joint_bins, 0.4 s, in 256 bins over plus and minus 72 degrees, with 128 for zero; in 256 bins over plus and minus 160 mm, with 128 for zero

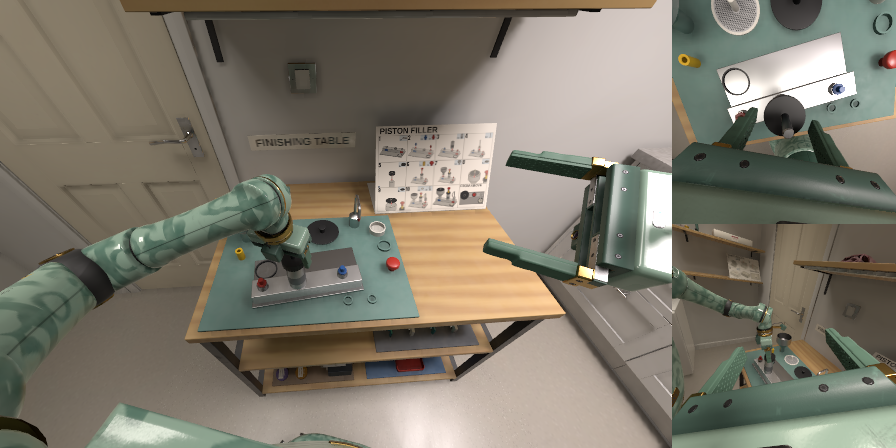R joints 22 48 -1 136 -90 60 -64, 377 -134 445, 30 95 -7, 89 -25 39, 110. L joints 52 41 -56 117 95 -122 -85, 441 185 168, 21 -3 -98, -12 -99 0, 71. Torso joints 387. Base. Camera 129 16 626, 69 14 -71, 20 -98 0

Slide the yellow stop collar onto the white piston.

128 128 128 128 128 128 128 255 119 135 131 148 102 137 132 166 128 128 128 128
